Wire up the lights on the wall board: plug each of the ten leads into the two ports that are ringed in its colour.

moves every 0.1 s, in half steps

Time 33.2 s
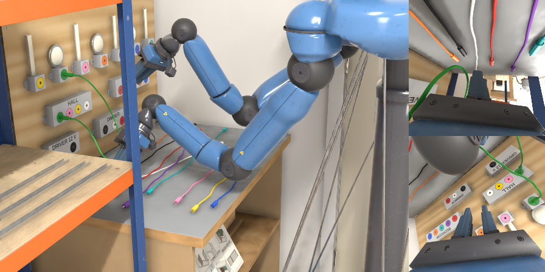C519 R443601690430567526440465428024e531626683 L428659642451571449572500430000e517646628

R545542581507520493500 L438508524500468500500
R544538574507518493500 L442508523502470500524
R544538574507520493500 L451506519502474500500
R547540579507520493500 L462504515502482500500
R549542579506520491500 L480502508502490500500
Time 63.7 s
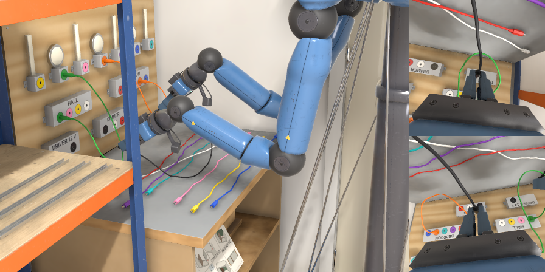C519 R464624690435571528462501408011e568627688 L435642651425558532461501408011e549633602

L438510526494500491500
L438510524496500491500
L438510524496500489500
L438508526496500489500
L438508526496500489500
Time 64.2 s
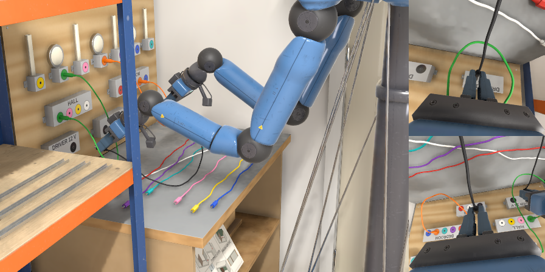C519 R464624690435571528462501408011e568627688 L417645659431566529461500408011e528627611

L442510523496500491500
L460506516495500493500
L478502510
L491500504
hold
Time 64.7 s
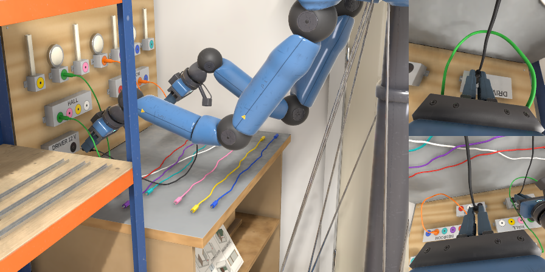C519 R464624690435571528462501408011e568627688 L407647663435571527461500408011e517620616

hold
hold
hold
hold
hold
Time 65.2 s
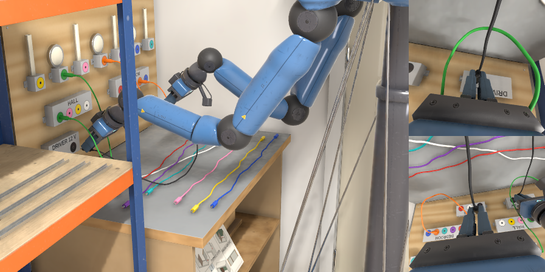C519 R464624690435571528462501408011e568627688 L407647663435571527461500408011e518620616

hold
hold
L491498502
L482498507500500498500
L478498510
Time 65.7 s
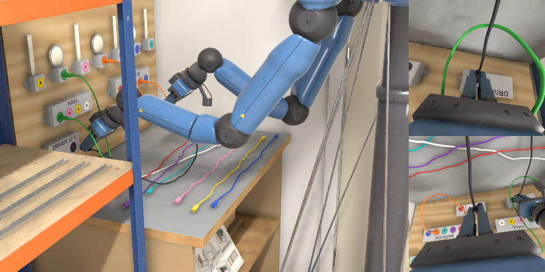C519 R464624690435571528462501408011e568627688 L405646664435571527461500408011e516619616

L480498510
L482498509
L482496507
L480498506
L478498508
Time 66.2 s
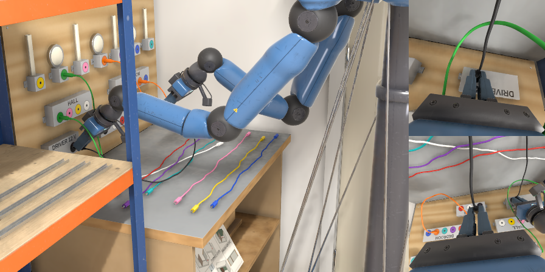C519 R464624690435571528462501408011e568627688 L400646666436572527461500408011e511615619

L478496508
L480496506
hold
hold
hold
hold
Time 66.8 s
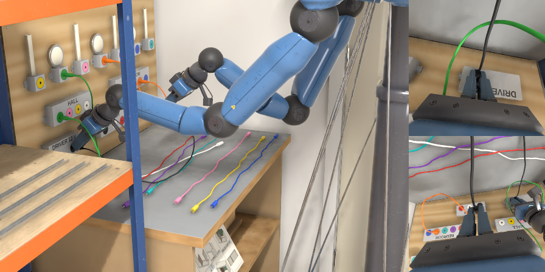C519 R464624689435571528462501408011e568627688 L399646667437573527461500408011e509613619

L494496501502500502500
L500498498500500500513
L502498498
hold
hold
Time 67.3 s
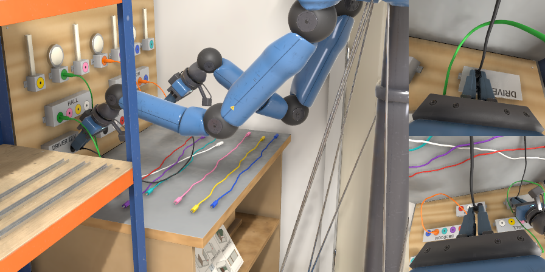C519 R464624690435571528462501408011e567627688 L399646667437573527461500408011e509613619

hold
hold
R500502500 L502500498
R502512498503500507500 L509494496
R507526497505500513500 L522488492
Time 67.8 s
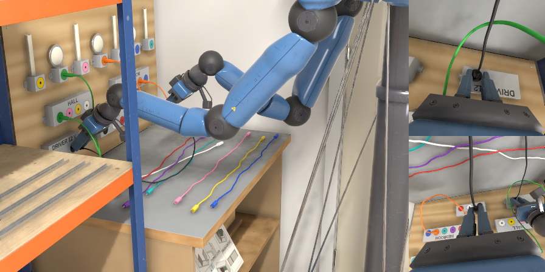C519 R464627690433568529462501408011e569627688 L400646666437573527461500408024e510614619

R511544496508500522500 L542480484
R513556495511500529500 L560478475
R514552493509500526500 L578482469
R509538494507500518500 L589490463
R505520497504500509500 L594494460
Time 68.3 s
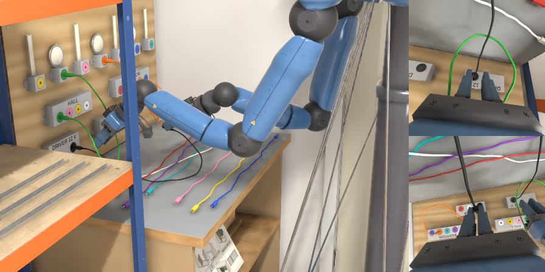C519 R467639688421551533461500408011e586633690 L420641658437573527461500408024e524625613

R502508498 L594494460
R500502500 L590492461500498498500
R500500500500500500500 L582490459500494500500
L555486460500484502500
L526484462502476502500
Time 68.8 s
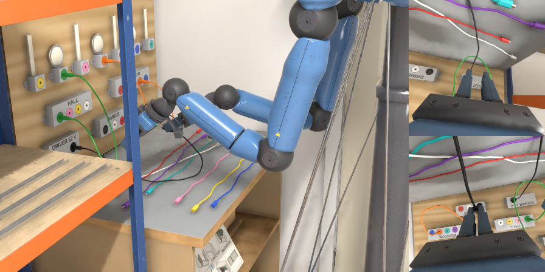C519 R467639688420550533461500408011e587633690 L440638646434572522469500405024e543632605

L502482468502474502500
L493484472500474502500
L492486480500480502500
L496492489500488500500
L499496496
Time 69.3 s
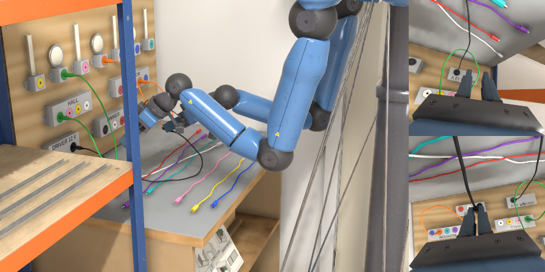C519 R467639688420550533461500408011e587633690 L439635641430571510487501401024e543632605

hold
hold
R482502509498500498500
R464504515497500495500
R451506521496500491500
R442510525496500489500
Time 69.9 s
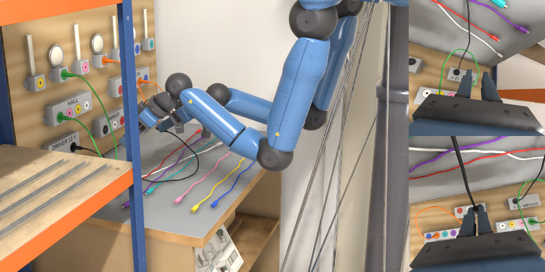C519 R462640690422553533461500408011e580631690 L439635641430571510487500401024e543632605

R437510528496500489500
R435508528496500491500
R438508526496500491500
R438510526496500489500
R438510526496500489500
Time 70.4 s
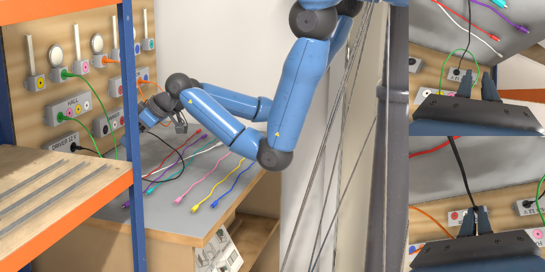C519 R444643698427562531461500408011e562624690 L439635641430571510487500401024e543632605

R438510526494500491500
R440508527494500491500
R444506523496500491500
R462504517497500493500
R480502510499500496500
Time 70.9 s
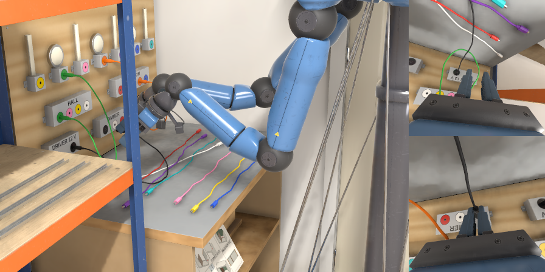C519 R426646705434570528461500408011e545612693 L439635641430571510487500401024e543632605

R493500505
hold
R500500498
hold
hold
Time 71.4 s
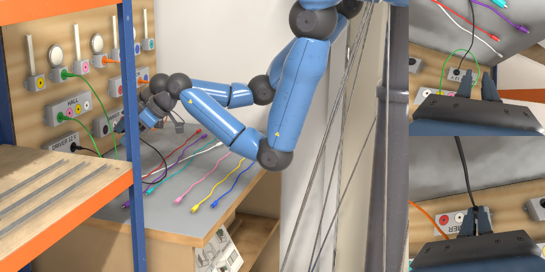C519 R425646706435570528461500408011e543611693 L439635641430571510487501401024e543632605

hold
hold
R491498504
R482498507500498500500
R478498508
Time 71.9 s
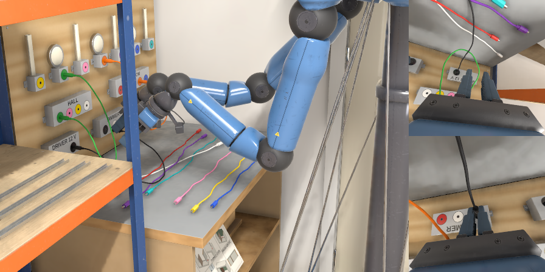C519 R423646707434570527462500408011e541609693 L439635641430571510487501401024e543632605

R478500508
R480498508
R484500507
R482498509
R478498510
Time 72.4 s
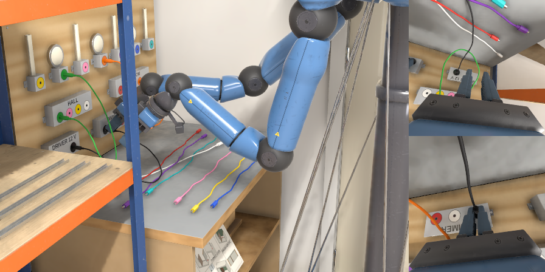C519 R418646709435571527462500408011e536604694 L439635641430571510487501401024e543632605

R478496510
R478496510
hold
hold
R486494507
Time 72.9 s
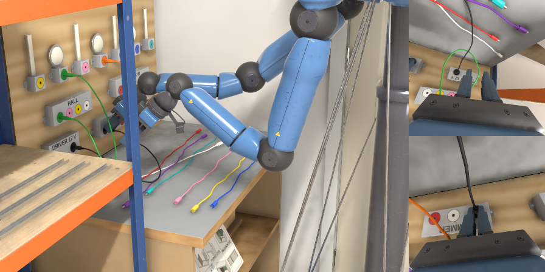C519 R416646709436572527462500408011e534601695 L440634641430571510487501401024e543632605

hold
R487494505
R493496503502500502500
R500498500500500500513
R502498498
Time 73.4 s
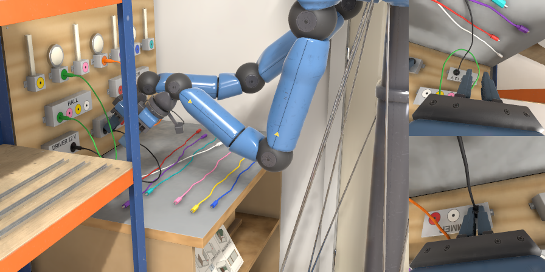C519 R416646709436572527462500408011e534602695 L439635641430571510487501401024e543632605

hold
hold
hold
hold
hold
R509494496 L498504498500494500500
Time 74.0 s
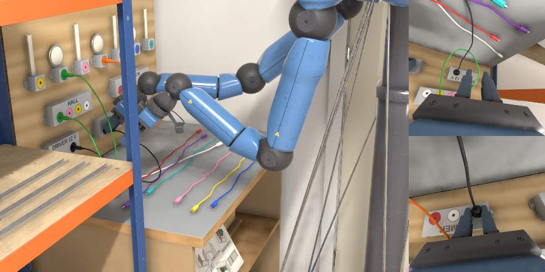C519 R417646709436572527462500408024e534602695 L439635641430571510487501401024e543632605

R522486490 L497510495500486500500
R542482482 L495516493500476502500
R562480476 L496520491500468502500
R580484469 L496524491500464500500
R591490463 L494526491500462500500
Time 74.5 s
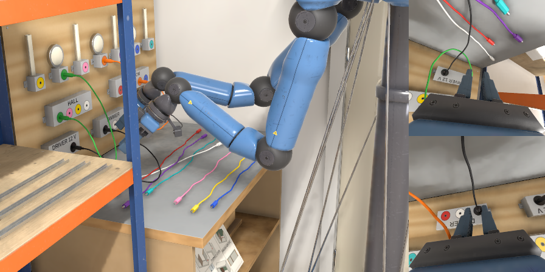C519 R430642703436572526462500408024e547614692 L438640639430571493511501401024e542632608

R598494461 L494526491500462500500
R598494461500500500476 L494526491500464500500
R593496466500502500500 L494526491500464500500
R586498479500506500500 L496526489500462500500
R568504508500516500500 L496524491500462500500
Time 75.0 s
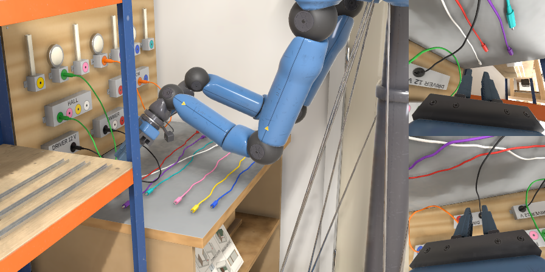C519 R454640694436572527461500408024e568627690 L436647636436571470543501409024e537629613

R548510536500526498500 L493526493500464500500
R532514555500532498500 L494528491500464500500
R525518566502536500500 L494526491500464500500
R525518568502538500500 L496524491500464500500
R525516568500538500500 L496524491500462498500
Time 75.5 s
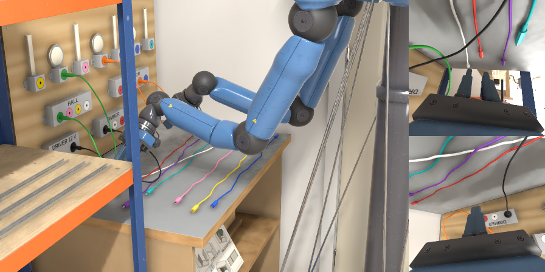C519 R466644709447571546434500424000e572629691 L434655633452570448574500433024e528625620

R525516570500538500500 L496526491500464498500
R525516570500538500500 L495524493500466500500
R525516568500538500500 L497518495500474500500
R525516568502538500500 L499510496500484500500
R527516569502538500500 L500504498500492500500
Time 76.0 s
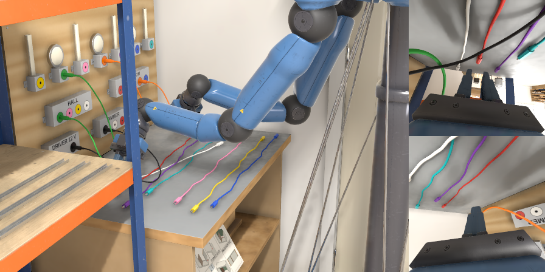C519 R472649727465571560413500450000e570628694 L433660632468570437589500455024e519618625

R527516569500536500500
R527516569500536500500
R525516566500536500500
R525516566500538500500 L500500500
R525514566502538500500
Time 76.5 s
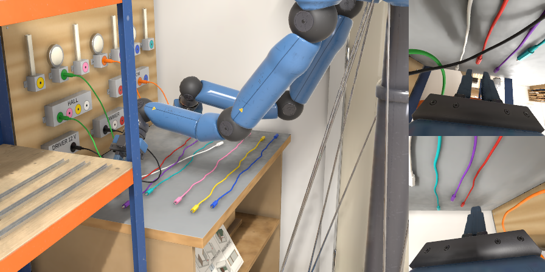C519 R480654748491571570401500487000e564625699 L433661632469570436590500457024e518618625

R525516566500536500500
R525516566500536500500
R525516566500538500500
R526516564500536500524
R523514560500532500500
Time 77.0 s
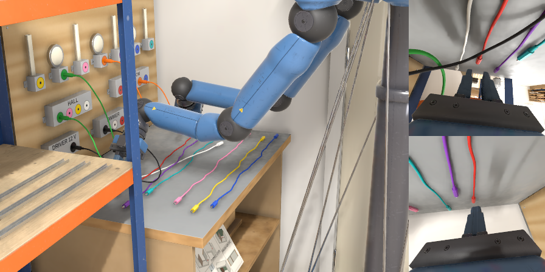C519 R487659766516571569403500523000e556620707 L433661632469570436590500457024e518618625

R521510549500528500500
R514506531500518500500
R505502513500508500500
R501500504
hold
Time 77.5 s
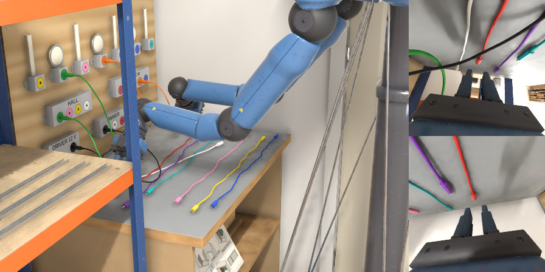C519 R490661774526571565407500537024e551616712 L433661631469570436590500457024e518618625

hold
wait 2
R502516500500502500500 L499516496502504500500
R504532501 L498530491502506500500
R504536503 L498536491
R502534502 L499534496500502500500
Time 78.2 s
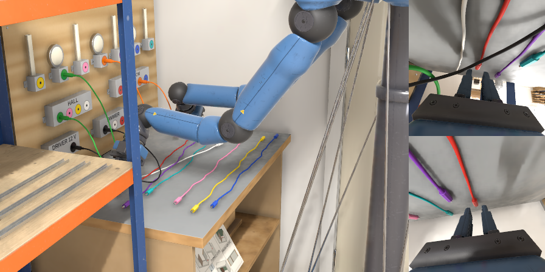C519 R491666774527571565407500538024e551616712 L433666630468571437589500454024e519618624

R500524500502500500500 L500526500
R500514498 L500514500
R500506498500500500500 L500504500
hold
R500500500
R500500500500500500476 L500500500500500500476
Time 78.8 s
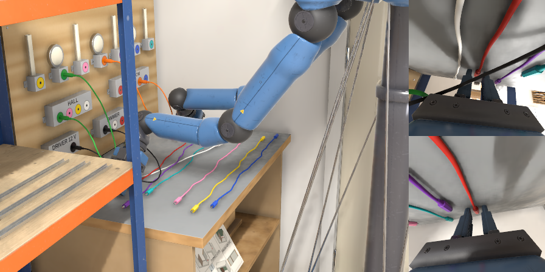C519 R491670774527570566408500538024e550615712 L433670630467571437589500454024e519618624

hold
hold
hold
hold
hold
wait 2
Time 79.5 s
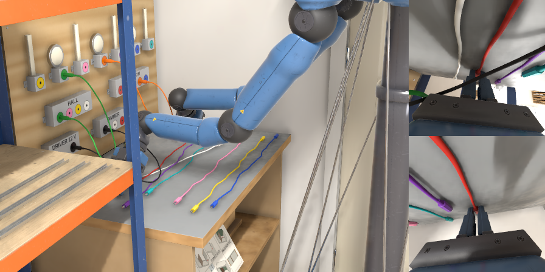C519 R491670774527570566408500538011e550615712 L433670630467571437589500454011e519618624

R500490500 L500490500
R500476498 L502478500
R503460496500498500500 L506466501500502500500
R510448492500494500500 L508454500500504500500
R523442486500488500500 L517446495500508500500
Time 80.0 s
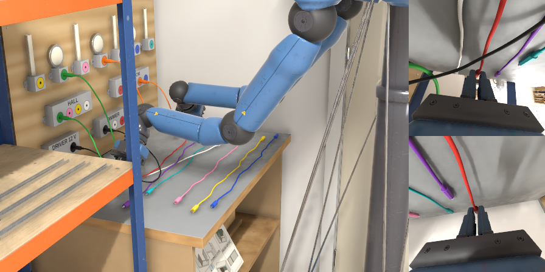C519 R491662773525571566407500536011e553617711 L433663630466571438588500452011e521620623

R537446481500480498500 L530446492500512500500
R548456475500472498500 L546452487498518500500
R555466470500468500500 L556460485498524500500
R549472471502466500500 L558470497500530502500
R534474474502466498500 L554478517500532502500
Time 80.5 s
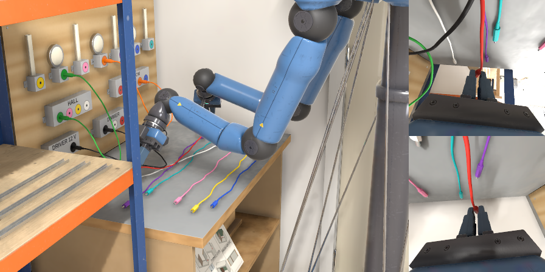C519 R504650766506571570400499510011e574629704 L446651628454571447576501435011e536629615

R509472484500466498500 L542486545502534502500
R489468492500466500500 L533490570504534503500
R480468496500466500500 L528490583504534503500
R478466498500466500500 L525490587504534503500
R478464498500466500500 L527490587504536503500
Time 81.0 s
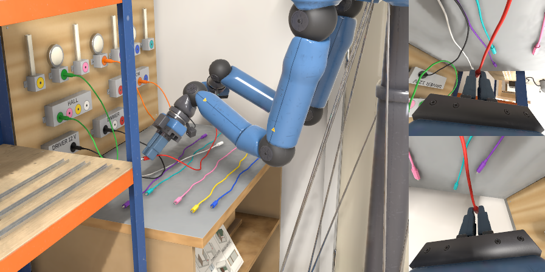C519 R502642763483571569403500476011e582632702 L456647647437570466551504414011e546632613

R478464496500466500500 L527490587503536505500
R478464496500466500500 L525490587502534509500
R478466496500466500500 L526490585502534511500
R476466495500466500500 L528490585504534511500
R476464495500466500500 L528488585504532511500
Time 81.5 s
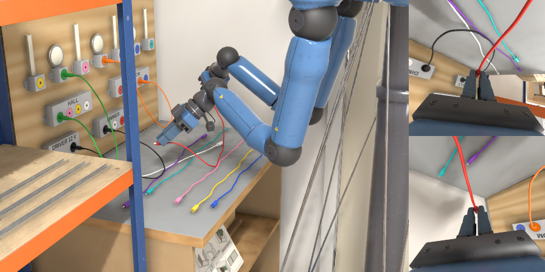C519 R496633762464571561414500449011e582632704 L463645669426566488523508403011e551632614

R478464496500466500500 L528488583504532511500
R478464496500466500500 L528488583504534511500
R479464494500466500500 L528490585506534511500
R479464494500466500500 L526490585506532509500
R478466496500466502500 L526488583506532509500
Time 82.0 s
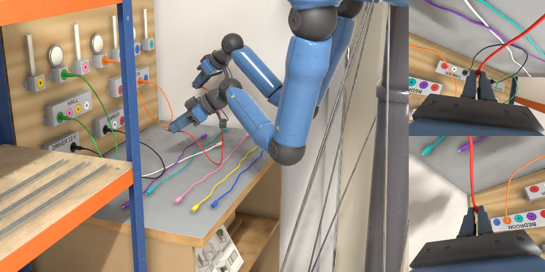C519 R490623761446571546435501424011e578630708 L470642692420558515490513401011e553632616

R478466496500466500500 L528488581508532510500
R481468494500470500500 L526490575509528508500
R485474495500476500500 L520492561507524507500
R491482496500484500500 L514494540503516505500
R496490499498492500500 L507496518502508502500
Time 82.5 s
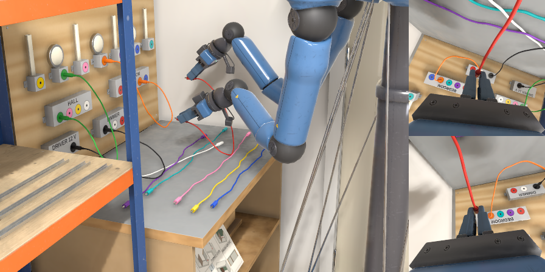C519 R485615760436571530459501409011e573627713 L477639712423550539464517408011e553631619

R498496500 L503498507502504500500
R500500500500498500500
hold
hold
hold
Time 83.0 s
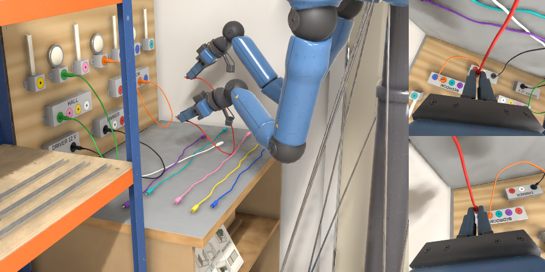C519 R485614760435571527462500408011e573627714 L478639714423549542462518409011e553631618

L483504505498500498500
L465506513497502493500
L449508520496502491500
L440510525496502491500
L436510526496502489500
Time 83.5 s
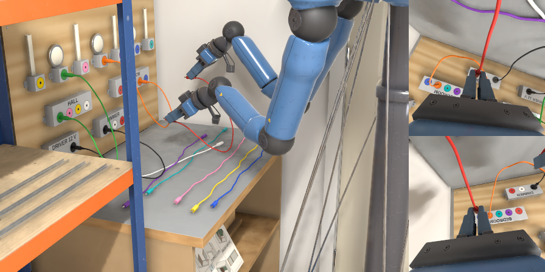C519 R485614760435571527462500408011e573627714 L465641719428555541462517409011e547628626

L436510524496502489500
L438510524494502489500
L438510524494502489500
L438510526496502489500
L438510526496502489500
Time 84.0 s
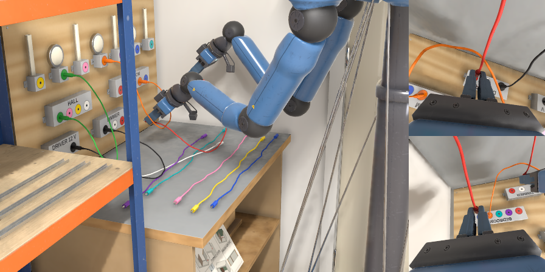C519 R485614760435571527462500408011e573627714 L447645726435565539462517409011e533619638

L438510524496502491500
L443510521496502491500
L460506514497502493500
L478502508499500496500
R500498498 L493500505
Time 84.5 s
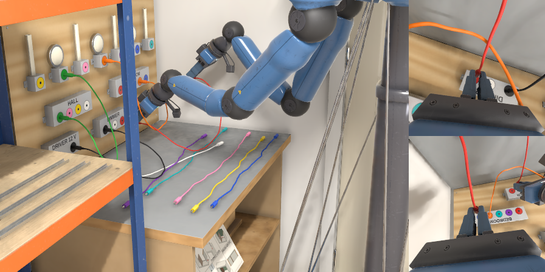C519 R484614760435571527462500408011e573627714 L436647730439570538462517409011e522608646

hold
hold
hold
hold
L491498504
L480498508500502500500
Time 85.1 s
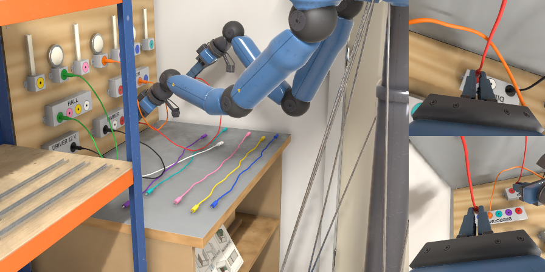C519 R484614759435571527462500408011e573627714 L434647731439570538462517409011e521607647

L478498510
L478498510
L480498508
L482498507
L482498509
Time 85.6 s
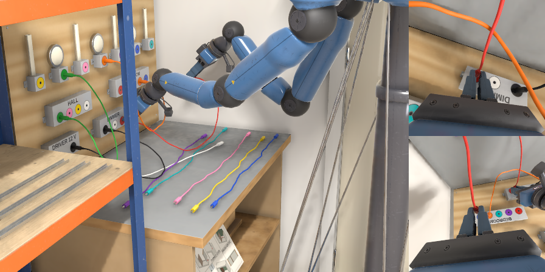C519 R484614760435571527462500408011e573627714 L429647734440570539462517409011e516600650

L480496508
L478496508
L478496508
L482496507
hold
hold
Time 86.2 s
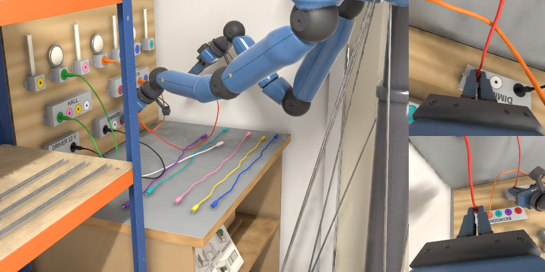C519 R485614759435571527462500408011e573627714 L427647735441571538462517409011e513595653

L493498503502500502500
L500498500500500500513
L502498498
hold
hold
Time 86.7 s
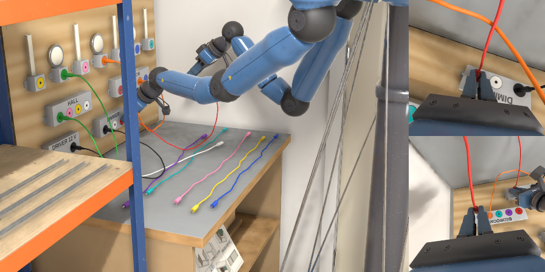C519 R484614760435571527462500408011e573627714 L427647735441572538462517409011e514597652

hold
hold
hold
L509496498
L520488492
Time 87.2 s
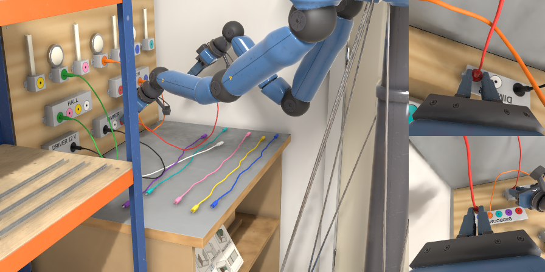C519 R484614760435571527462500408011e573627714 L428646734441571538462517409024e515598651

L540482484
L558480475
L576484468
R500498498 L587488463
R497498487502500502500 L594492460
